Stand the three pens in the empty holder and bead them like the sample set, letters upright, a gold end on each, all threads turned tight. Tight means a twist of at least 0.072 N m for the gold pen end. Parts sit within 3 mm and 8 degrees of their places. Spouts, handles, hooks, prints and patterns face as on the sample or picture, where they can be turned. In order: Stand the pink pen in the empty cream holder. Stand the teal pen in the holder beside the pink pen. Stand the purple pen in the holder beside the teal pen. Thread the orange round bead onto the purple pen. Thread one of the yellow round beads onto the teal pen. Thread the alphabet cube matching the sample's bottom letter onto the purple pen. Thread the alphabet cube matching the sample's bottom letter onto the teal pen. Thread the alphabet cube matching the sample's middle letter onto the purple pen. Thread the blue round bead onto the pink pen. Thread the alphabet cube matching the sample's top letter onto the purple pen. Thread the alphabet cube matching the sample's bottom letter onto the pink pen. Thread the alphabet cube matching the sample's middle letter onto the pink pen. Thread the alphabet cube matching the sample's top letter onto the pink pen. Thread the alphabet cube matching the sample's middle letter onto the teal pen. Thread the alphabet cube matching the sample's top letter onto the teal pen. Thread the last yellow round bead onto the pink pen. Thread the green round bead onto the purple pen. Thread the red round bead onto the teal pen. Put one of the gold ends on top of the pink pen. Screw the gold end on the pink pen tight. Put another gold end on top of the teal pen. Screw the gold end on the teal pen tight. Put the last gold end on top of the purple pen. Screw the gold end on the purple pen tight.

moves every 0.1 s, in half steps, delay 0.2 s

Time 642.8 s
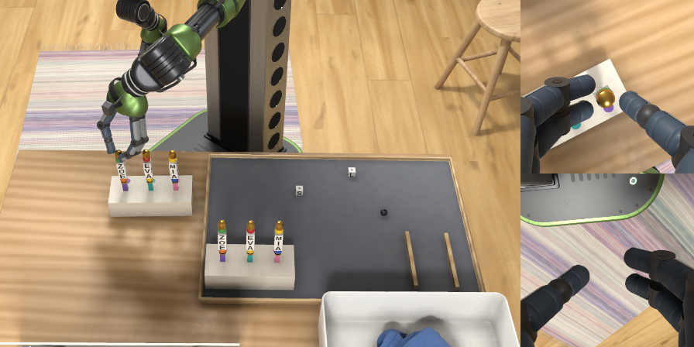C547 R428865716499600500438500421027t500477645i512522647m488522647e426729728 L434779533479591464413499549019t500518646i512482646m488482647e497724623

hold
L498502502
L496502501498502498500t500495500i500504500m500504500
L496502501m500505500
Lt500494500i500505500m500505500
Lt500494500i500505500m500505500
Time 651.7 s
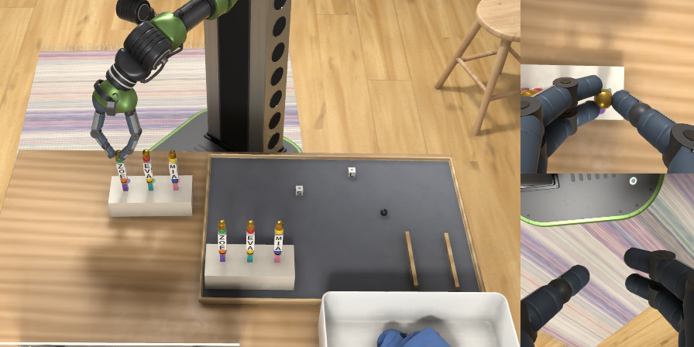C547 R428865716499600500438500421027t500477645i512522647m488522647e426729728 L433780533499591458400500503007t500512646i512488647m488487647e496726629

Lt500482492i500510495m500513495
Lt500485493
hold
Li500511495
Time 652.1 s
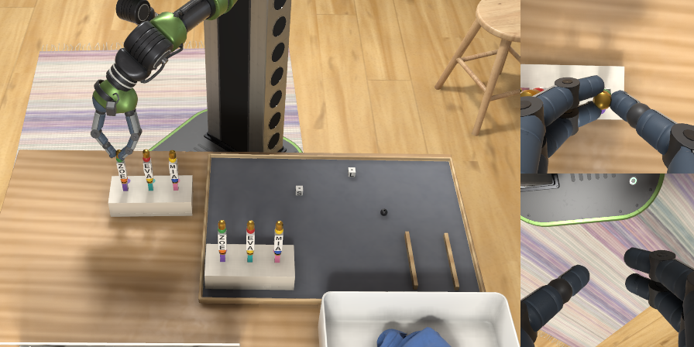C547 R428865716499600500438500421027t500477645i512522647m488522647e426729728 L433780533499591458400500503004t500510645i512489646m488488647e496726629

hold
hold
L502500500500504502500
L504500501500516502500
L506502501500532500500
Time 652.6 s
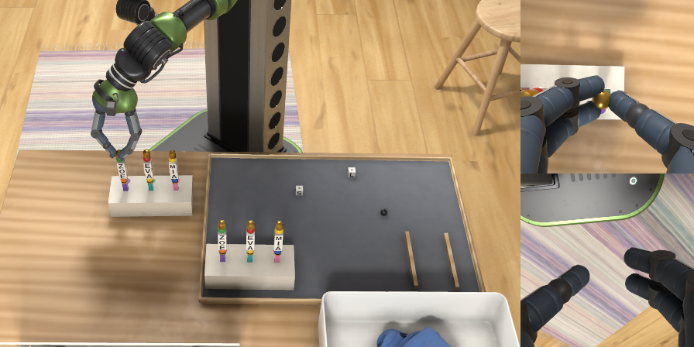C547 R428865716499600500438500421027t500477645i512522647m488522647e426729728 L433780533499591458400500503003t500509645i512489646m488488647e496726629

L508502502500542500500
L508502500500546500500i500512495m500514494
L506500499500546500500t500484492i500514494m500515493
L504500499500546500500t500482491i500515493m500516493
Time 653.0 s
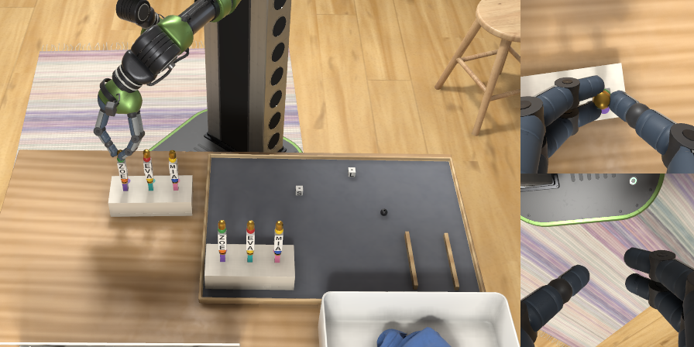C547 R428865716499600500438500421027t500477645i512522647m488522647e426729728 L433780533491591459402500522003t500509645i512489646m488489647e497726628

L504500499500546502500t500481490i500516493m500516493
L504500499500546502500
L502500498498546502500
L502500498498542500500
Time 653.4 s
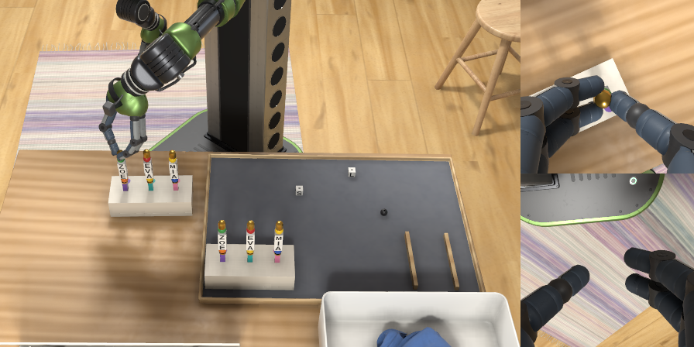C547 R428865716499600500438500421027t500477645i512522647m488522647e426729728 L434780533480591463413500549003t500510645i512489646m488490646e497725624

L502502498500530500500
L500502498i500517491m500513494
hold
hold
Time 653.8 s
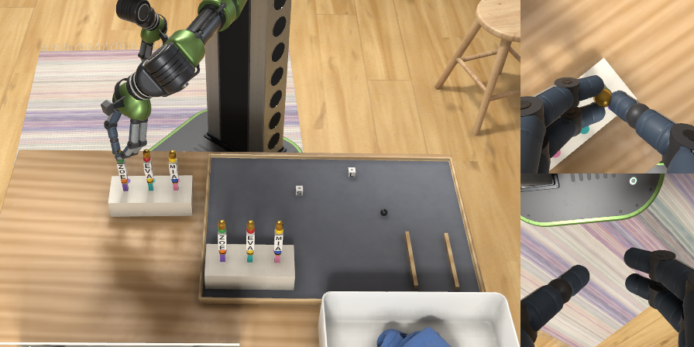C547 R428865716499600500438500421027t500477645i512522647m488522647e426729728 L434779533472591469426500567002t500509645i512489647m488492645e496723618

hold
L502502500500516500500
L502502498500532500500i500517492m500511496
L502502498500542500500
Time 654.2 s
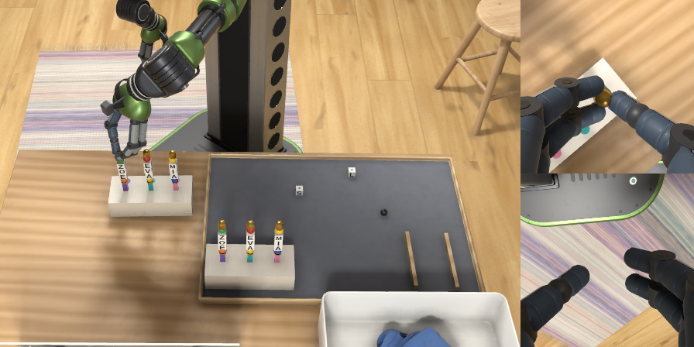C547 R428865716499600500438500421027t500477645i512522647m488522647e426729728 L434779533471591469427500568002t500509645i512489646m488492645e496722618

L502502498498546500500
L502502498498546500500
L502502498500544500500
L502502498500530500500i500519491m500509496
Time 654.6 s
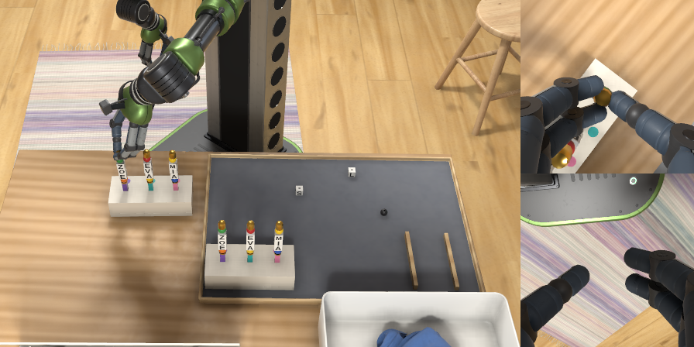C547 R428865716499600500438500421027t500477645i512522647m488522647e426729728 L434779533465591477446500584001t500509644i512488646m488493645e494720612

L500502500500516500500
hold
hold
hold
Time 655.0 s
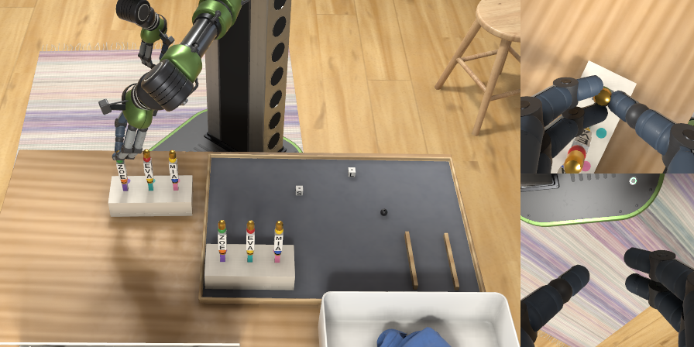C547 R428865716499600500438500421027t500477645i512522647m488522647e426729728 L434779533461591483461500592001t500509644i512488646m488494645e493717606

L502502500500504502500t500491496i500510496m500504498
L502502500500508502500t500501500i500501500m500501500
L502502500500512500500t500502500i500499500m500498500
L502502500500512500500t500502500i500498500m500497500
Lt500503499i500497499m500495500
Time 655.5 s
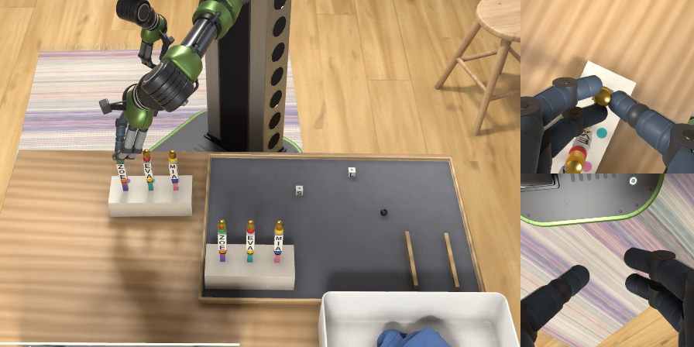C547 R428865716499600500438500421027t500477645i512522647m488522647e426729728 L435779533460590484463500593002t500510645i512487647m488494645e493716605

Lt500506500i500495500m500491501
Lt500507501i500494500m500489502
Lt500505501i500497500m500492501
Li500499500m500496501
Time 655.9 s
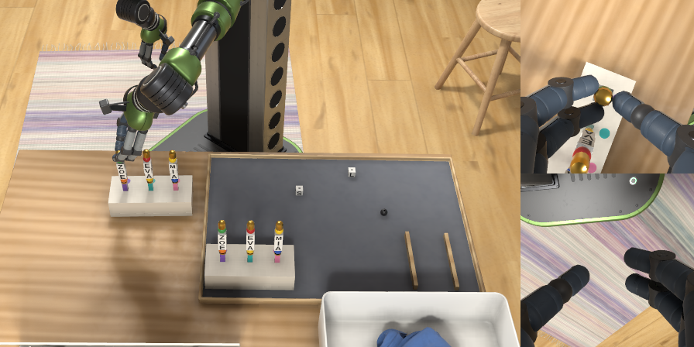C547 R428865716499600500438500421027t500477645i512522647m488522647e426729728 L435780532460590486468500595010t500514644i512484646m488489645e492715603

L500502502500500498500i500501500
L500500502501500494500
L498498502504498491500i500501500
L498492502506496481500
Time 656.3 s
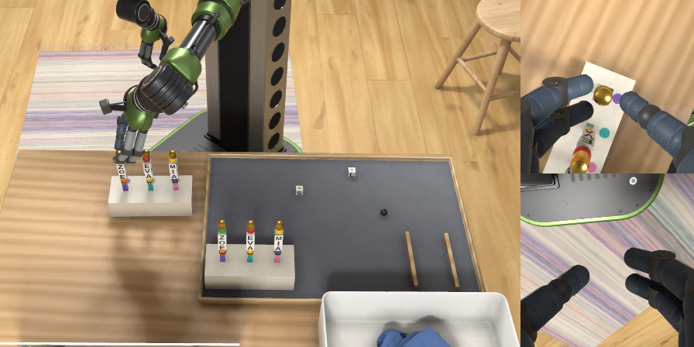C547 R428865716499600500438500421027t500477645i512522647m488522647e426729728 L435780533460591487468500595020t500519645i512481647m488482646e492715603

L496490501510496473500
L496488501513494466500
L494488501514494464500
L494488501514494464500
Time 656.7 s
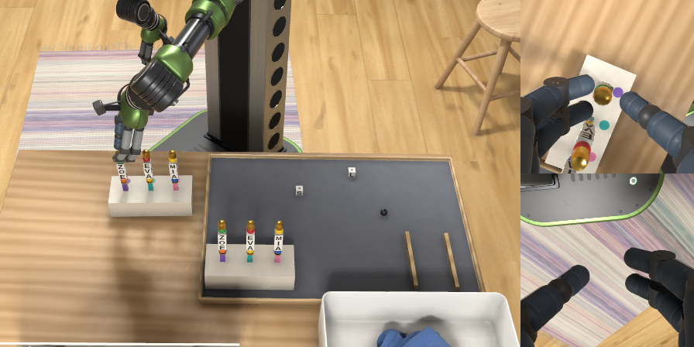C547 R428865716499600500438500421027t500477645i512522647m488522647e426729728 L435779533470595489466500594020t500519645i512482646m488482646e489713601

L493490503513494468500
L496492501510496473500
L497494504508498481500
hold
